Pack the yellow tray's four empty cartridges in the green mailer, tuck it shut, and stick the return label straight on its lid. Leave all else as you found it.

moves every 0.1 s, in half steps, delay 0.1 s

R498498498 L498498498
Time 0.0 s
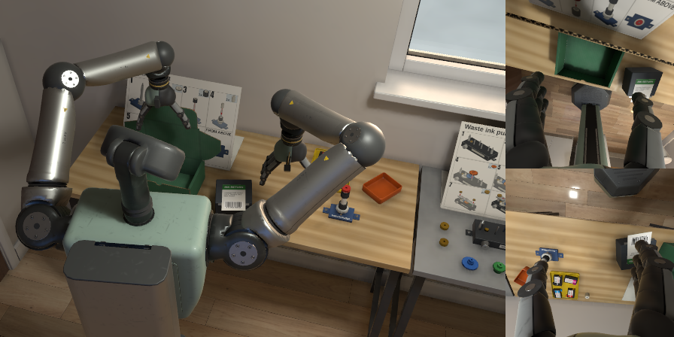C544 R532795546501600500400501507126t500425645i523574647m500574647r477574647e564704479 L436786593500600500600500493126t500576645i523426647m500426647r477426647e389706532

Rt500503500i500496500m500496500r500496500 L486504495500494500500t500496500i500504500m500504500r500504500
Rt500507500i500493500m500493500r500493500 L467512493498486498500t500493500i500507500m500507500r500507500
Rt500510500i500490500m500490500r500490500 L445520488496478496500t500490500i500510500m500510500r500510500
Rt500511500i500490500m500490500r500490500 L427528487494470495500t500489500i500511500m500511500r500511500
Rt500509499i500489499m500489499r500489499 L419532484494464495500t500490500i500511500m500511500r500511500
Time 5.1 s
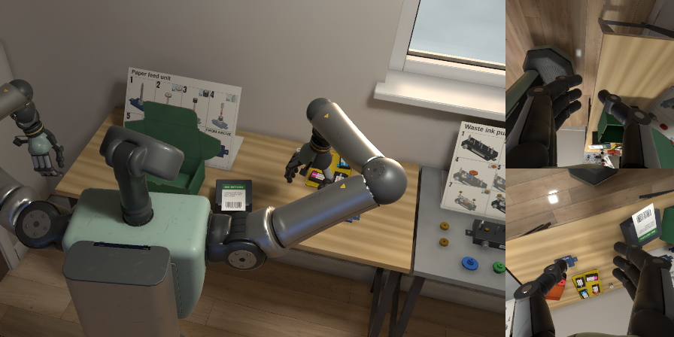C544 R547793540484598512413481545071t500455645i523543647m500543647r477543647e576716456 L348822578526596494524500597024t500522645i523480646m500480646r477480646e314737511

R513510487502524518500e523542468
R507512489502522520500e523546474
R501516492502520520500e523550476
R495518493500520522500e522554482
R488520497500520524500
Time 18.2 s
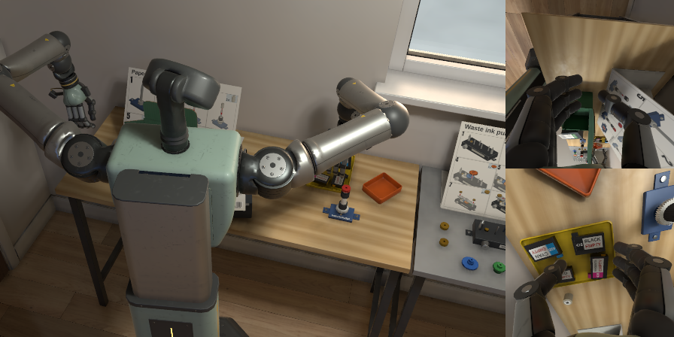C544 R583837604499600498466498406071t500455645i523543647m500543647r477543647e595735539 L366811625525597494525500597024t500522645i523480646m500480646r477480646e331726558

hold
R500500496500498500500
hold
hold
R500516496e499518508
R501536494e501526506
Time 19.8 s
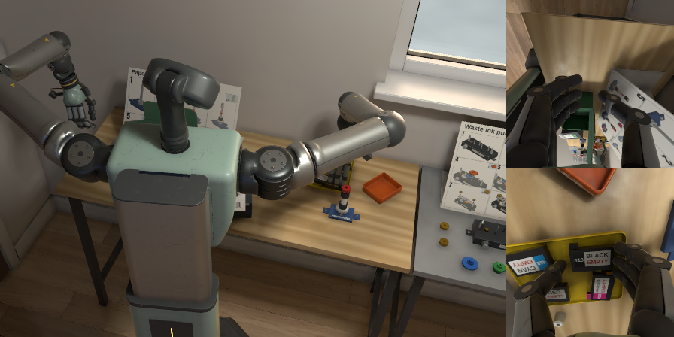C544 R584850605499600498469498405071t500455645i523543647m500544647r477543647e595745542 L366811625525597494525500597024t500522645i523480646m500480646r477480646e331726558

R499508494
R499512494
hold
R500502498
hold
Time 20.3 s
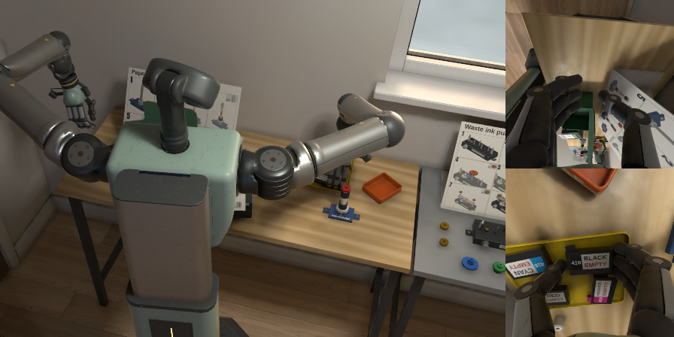C544 R584852604500600498469498405071t500455645i523544647m500544647r477543647e595746541 L366811625525597494525500597024t500522645i523480646m500480646r477480646e331726558

Rt500499500
Rt500502500i500498500m500498500r500498500
Rt500505500i500495500m500495500r500495500
hold
R500500496t500505500i500495500m500495500r500495500
Rt500501500i500499500m500499500r500499500
Rt500514498i500494499m500494499r500494499
Rt500527494i500487498m500487498r500487498
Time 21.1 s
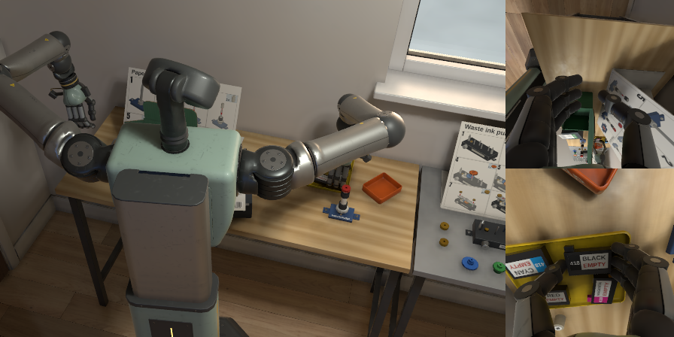C544 R584852604500600499469499405066t500456645i523540647m500540647r477539647e595746541 L366811625525597494525500597024t500522645i523480646m500480646r477480646e331726558

Rt500537490i500482497m500482497r500482497
R500498498i500482497m500482497
R500482498i500480497m500480497r500481497
R500466498t500532491i500481497m500481497r500482497
R500456500t500531492i500482497m500482497
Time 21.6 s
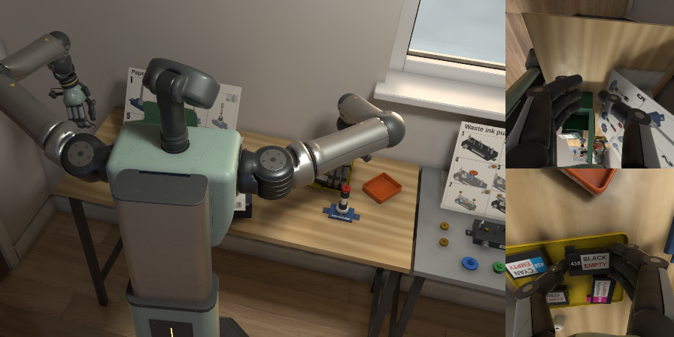C544 R584850604500600498469498405061t500459644i523539646m500539646r477538646e596744540 L366811625525597494525500597024t500522645i523480646m500480646r477480646e331726558

R500452500t500530493i500483498r500484498
R498458498t500529494m500483498
R498470498t500528494i500484498
R500484498m500484498
Rr500485498
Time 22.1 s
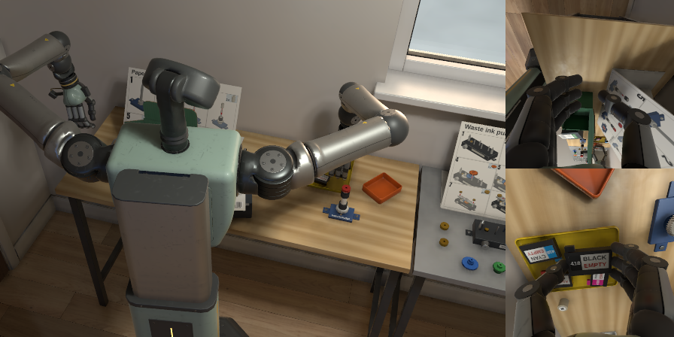C544 R584840604499600498469498405062t500459644i523539647m500539647r477538646e596742538 L366811625525597494525500597024t500522645i523480646m500480646r477480646e331726558

hold
hold
R477492492500508500500
R449484485500516500500
R426476478500520500500
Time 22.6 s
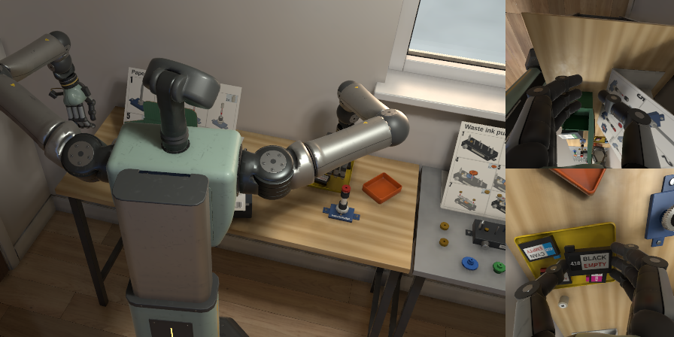C544 R579838603499600498463498407062t500459644i523539647m500539647r477538646e596741538 L366811625525597494525500597024t500522645i523480646m500480646r477480646e331726558

R412474473500524500500e495490508
R404472472500528500500e490484515
R400470472500528500500e486476523
R404472472500528500500e479470530
R403472470498528502500e476474534
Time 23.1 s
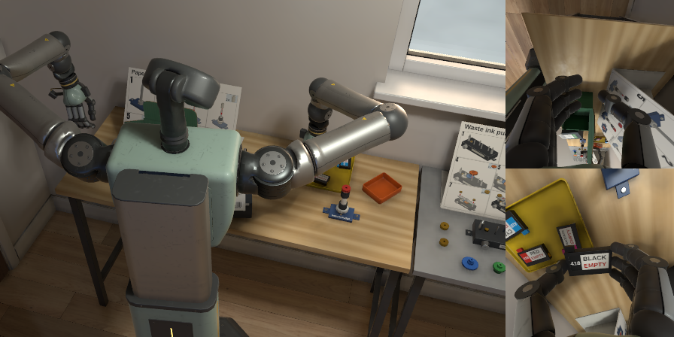C544 R553831596500600499441499419062t500459644i523539647m500539647r477538646e594736542 L366811625525597494525500597024t500522645i523480646m500480646r477480646e331726558

R403472470498528502500e472470537
R402470472500528500500e466462543
R404470472500528500500e461466546
R405472470500528502500e457470546
R404472472500528502500e447458547
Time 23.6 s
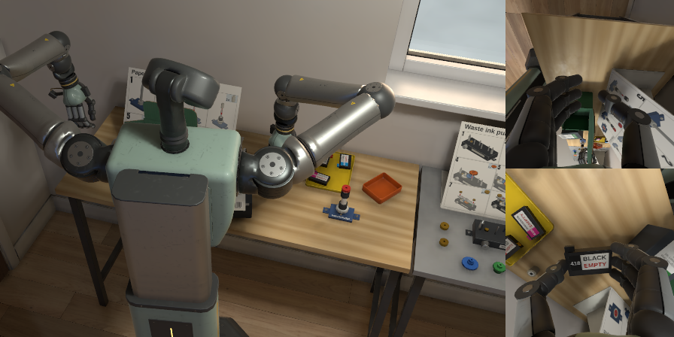C544 R526823589499600499422499437062t500459644i523539647m500539647r477538646e584727553 L366811625525597494525500597024t500522645i523480646m500480646r477480646e331726558

R402470472500528500500e439456550
R404472472500528500500e437468550
R406474472498528502500e435474548
R406478476498530502500
R402482480500530502500
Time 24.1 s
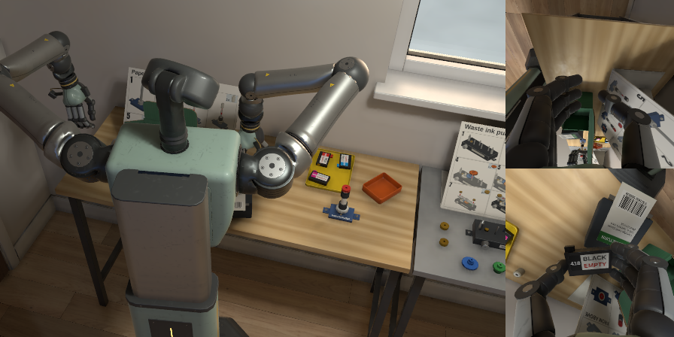C544 R498816583499600499408498461062t500459644i523539647m500539647r477538646e566717567 L366811625525597494525500597024t500522645i523480646m500480646r477480646e331726558

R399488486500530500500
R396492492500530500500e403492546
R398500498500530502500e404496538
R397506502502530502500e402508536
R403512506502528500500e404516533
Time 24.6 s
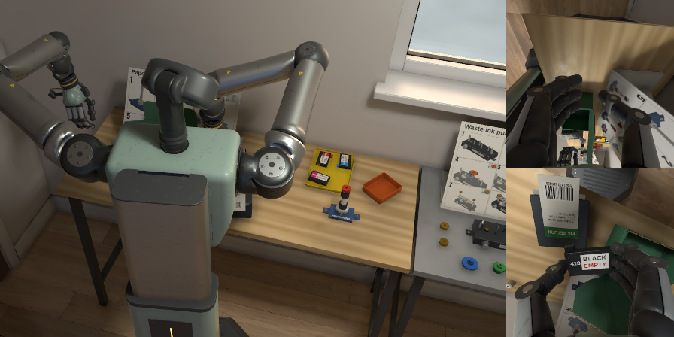C544 R469815582499600500401498488062t500459644i523539647m500539647r477538646e538716579 L366811625525596494525500597024t500522645i523480646m500480646r477480646e331726558

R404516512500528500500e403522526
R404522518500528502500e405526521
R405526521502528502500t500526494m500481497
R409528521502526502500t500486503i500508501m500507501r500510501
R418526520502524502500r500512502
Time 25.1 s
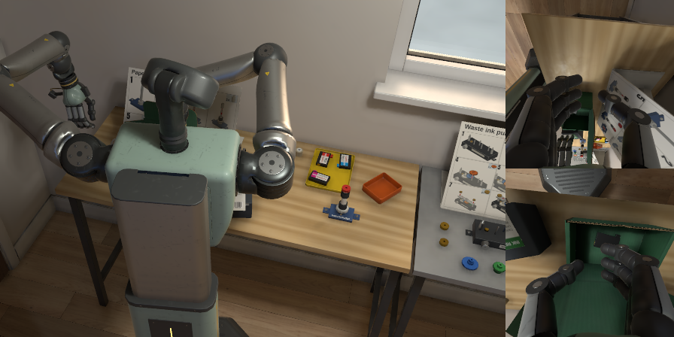C544 R442822587498600500401499515024t500482640i523525645m500524645r477525645e512723584 L366811625525597494525500597024t500522645i523480646m500480646r477480646e331726558

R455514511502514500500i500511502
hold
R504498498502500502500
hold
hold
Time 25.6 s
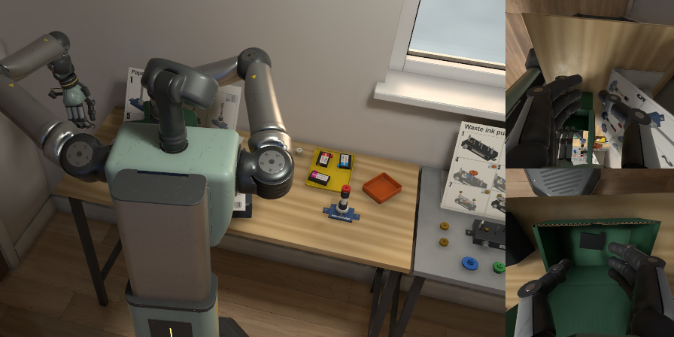C544 R436824589498600500402498522054t500463645i523535647m500535646r477536647e506726584 L366811625525597494525500597024t500522645i523480646m500480646r477480646e331726558

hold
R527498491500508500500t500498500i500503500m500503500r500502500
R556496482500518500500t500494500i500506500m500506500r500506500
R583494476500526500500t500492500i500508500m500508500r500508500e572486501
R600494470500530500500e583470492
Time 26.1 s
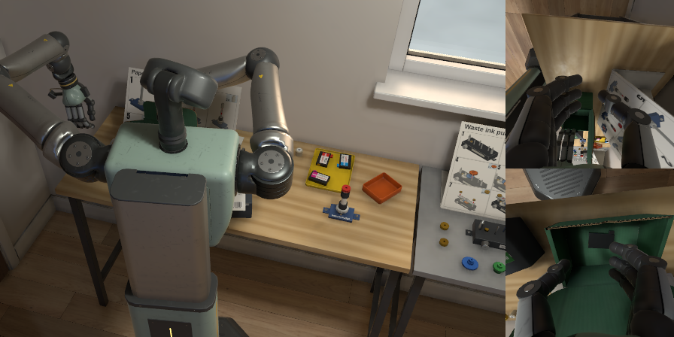C544 R444824586498600501405498530060t500460645i523539647m500539646r477539647e512726585 L366811625526596494525500597024t500522645i523480646m500480646r477480646e331726558

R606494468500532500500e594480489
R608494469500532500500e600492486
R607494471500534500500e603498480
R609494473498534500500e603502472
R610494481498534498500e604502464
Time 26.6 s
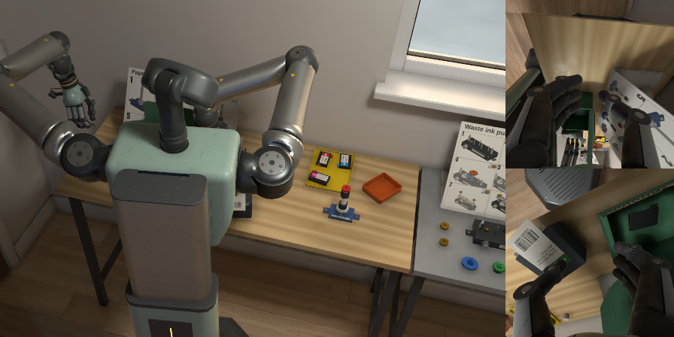C544 R476822578498600501421497561070t500455645i523543647m500543646r477544647e545722579 L366811625526596494525500597024t500522645i523480646m500480646r477480646e331726558

R609496491500534498500e603504456
R608496503500536500500e604508446
R607496515500536500500e601510440
R601498534500536498500e582516444
R597500550500536498500e568516447
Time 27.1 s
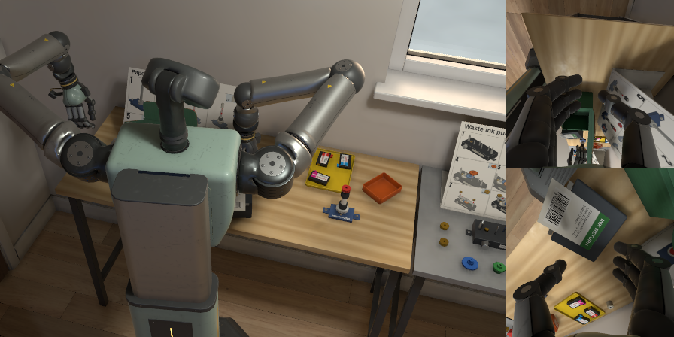C544 R506821581499600502446498584071t500455645i523543647m500543646r477544647e573724564 L366811625526596494525500597024t500522645i523480646m500480646r477480646e331726558

R589504557498532500500e553516455
R588508563500532500500e540518464
R586514563502532498500e531518473
R588516563500534498500e524520480
R586518563500534500500e515518487
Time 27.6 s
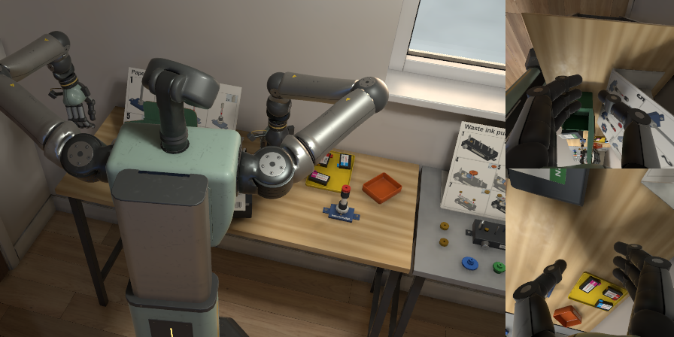C544 R530825598499600501476499597071t500455645i523543647m500543646r477544647e584729554 L366811625525596494525500597024t500522645i523480646m500480646r477480646e331726558

R584522563502532500500
R584524563502532498500
R582524561502532498500
R584524563502534498500
R584524563502534498500
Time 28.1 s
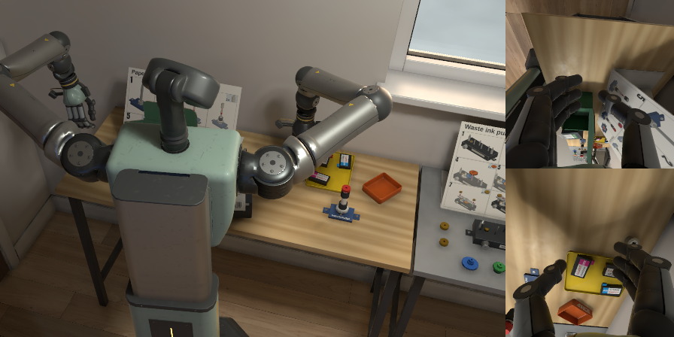C544 R552831614500600501504499600071t500455645i523543647m500543646r477544647e586733553 L366811625525597494525500597024t500522645i523480646m500480646r477480646e331726558

R582524563502532500500
R577524558502530500500
R558518542500522498500
R537510528500514498500
R517502514502508498500
